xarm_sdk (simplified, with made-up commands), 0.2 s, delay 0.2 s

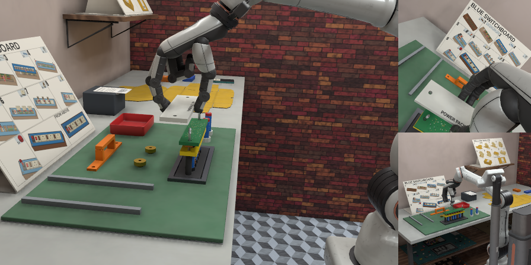R 571 45 160, 0 0 -100, 100 0 0, 51, tips 22 30 177, 34 102 178, 9 102 178, -14 57 83, -30 58 75. Base. Camera 439 895 368, 10 -95 -30, -99 -12 4
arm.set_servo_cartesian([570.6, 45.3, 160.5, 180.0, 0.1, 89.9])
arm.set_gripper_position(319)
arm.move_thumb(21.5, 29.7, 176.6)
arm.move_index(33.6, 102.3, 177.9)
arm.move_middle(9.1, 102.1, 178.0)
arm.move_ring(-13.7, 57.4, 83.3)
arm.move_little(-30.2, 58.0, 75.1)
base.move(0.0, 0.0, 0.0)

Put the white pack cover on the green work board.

arm.set_servo_cartesian([641.5, 105.8, 135.8, 180.0, -0.1, 90.4])
arm.set_gripper_position(229)
arm.move_thumb(21.4, 38.7, 175.6)
arm.move_index(33.3, 98.2, 176.9)
arm.move_middle(8.6, 97.1, 177.0)
arm.move_ring(-14.2, 59.7, 80.1)
arm.move_little(-30.2, 59.0, 72.1)
